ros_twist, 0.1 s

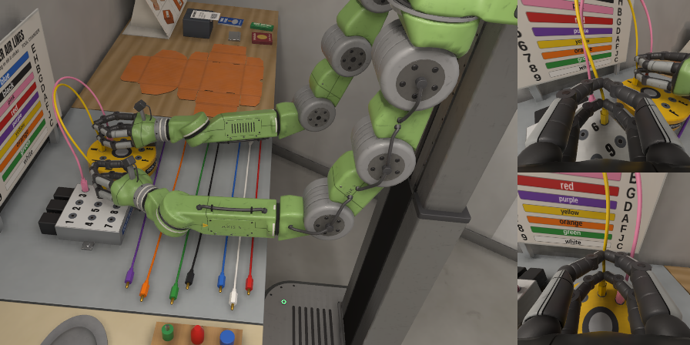R 704 -101 111, 99 1 -13, 2 -99 12, 0, tips 18 -3 148, 18 7 148, -18 5 147, -18 -6 147. L 655 57 111, 81 -57 -13, -58 -82 -3, 0, tips 18 4 147, 18 -6 148, -18 -6 147, -18 5 147. Base. Camera 306 867 839, -2 -76 -64, -99 -5 9

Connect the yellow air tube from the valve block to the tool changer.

right_twist: {linear: {x: 0.006, y: 0.000, z: 0.066}, angular: {x: 0.00, y: 0.00, z: 0.00}}
right_gripper: {position: 0.000}
right_thumb: {thumb_x: 0.000, thumb_y: 0.000, thumb_z: 0.000}
right_index: {index_x: 0.000, index_y: 0.000, index_z: 0.000}
right_middle: {middle_x: 0.000, middle_y: 0.000, middle_z: 0.011}
right_ring: {ring_x: 0.000, ring_y: 0.000, ring_z: 0.000}
left_twist: {linear: {x: 0.006, y: 0.000, z: 0.066}, angular: {x: 0.00, y: 0.00, z: 0.00}}
left_gripper: {position: 0.000}
left_thumb: {thumb_x: 0.000, thumb_y: 0.000, thumb_z: 0.000}
left_index: {index_x: 0.000, index_y: 0.000, index_z: 0.000}
left_middle: {middle_x: 0.000, middle_y: 0.000, middle_z: 0.000}
left_ring: {ring_x: 0.000, ring_y: 0.003, ring_z: 0.010}
cmd_vel: {linear: {x: 0.000, y: 0.000}, angular: {z: 0.00}}
